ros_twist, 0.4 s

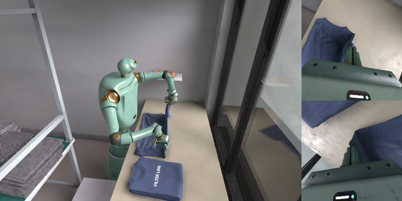R 514 -232 895, 35 18 -92, -94 8 -34, 3. L 413 256 1008, -25 49 -84, 91 40 -4, 2. Base. Camera 750 -1274 1877, -29 83 -47, 94 33 1

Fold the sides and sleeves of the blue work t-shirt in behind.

right_twist: {linear: {x: 0.004, y: -0.002, z: 0.001}, angular: {x: 0.00, y: 0.00, z: 0.00}}
right_gripper: {position: 0.006}
left_twist: {linear: {x: 0.007, y: -0.002, z: 0.001}, angular: {x: 0.02, y: 0.01, z: -0.02}}
left_gripper: {position: 0.003}
cmd_vel: {linear: {x: -0.004, y: 0.000}, angular: {z: 0.004}}
